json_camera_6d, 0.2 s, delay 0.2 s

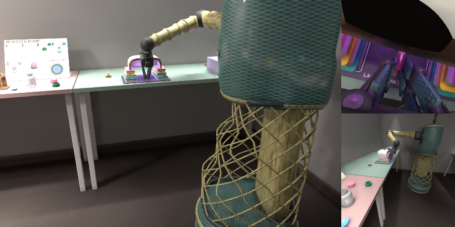R -162 -261 1771, -8 70 71, 97 -10 21, 14. Base. Camera 1233, -1 -93 -36
{"arm": {"position": [-0.162, -0.261, 1.771], "rotation": [-0.223, -0.708, 0.670, 0.972, -0.104, 0.213], "gripper": 0.014}, "base": [0.000, 0.000, 0.000]}

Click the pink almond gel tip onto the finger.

{"arm": {"position": [-0.162, -0.261, 1.771], "rotation": [-0.222, -0.708, 0.670, 0.972, -0.104, 0.212], "gripper": 0.029}, "base": [0.000, 0.000, 0.000]}
